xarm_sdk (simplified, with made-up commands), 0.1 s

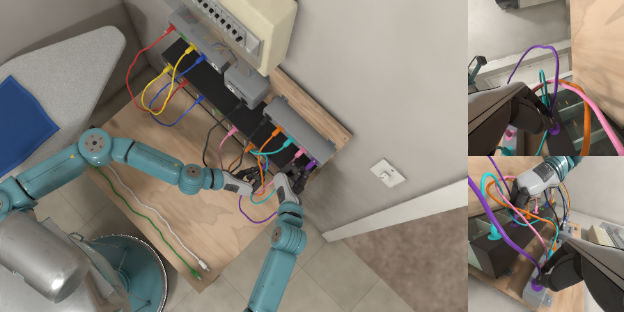R 754 -265 267, 89 -5 -45, 6 100 0, 0, tips 15 37 125, 17 52 126, 7 44 69. L 693 -168 129, 89 -1 -45, -3 100 -8, 0, tips 15 -38 124, 16 -55 126, 7 -44 69. Base. Camera 438 -314 1486, 17 17 -97, 71 -70 0
right.set_servo_cartesian([753.8, -265.2, 266.6, 179.8, 63.0, 176.3])
right.set_gripper_position(0)
right.move_thumb(15.0, 36.6, 124.8)
right.move_index(17.1, 52.3, 125.9)
right.move_middle(6.5, 43.9, 69.3)
left.set_servo_cartesian([693.3, -167.6, 128.7, -170.5, 62.5, -170.1])
left.set_gripper_position(0)
left.move_thumb(14.7, -38.4, 124.5)
left.move_index(16.4, -55.2, 126.3)
left.move_middle(6.6, -43.9, 69.2)
base.move(0.0, 0.0, 0.0)

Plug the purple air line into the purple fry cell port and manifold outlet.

right.set_servo_cartesian([764.5, -266.2, 264.1, 180.0, 65.8, 176.5])
right.move_thumb(16.1, 45.9, 122.1)
right.move_index(18.0, 44.0, 123.4)
right.move_middle(6.6, 43.9, 69.4)
left.set_servo_cartesian([705.7, -163.3, 126.8, -170.1, 65.3, -169.7])
left.move_thumb(15.9, -46.9, 121.9)
left.move_index(17.9, -44.5, 122.6)
left.move_middle(6.6, -43.9, 69.3)
base.move(-0.2, 0.0, 0.0)
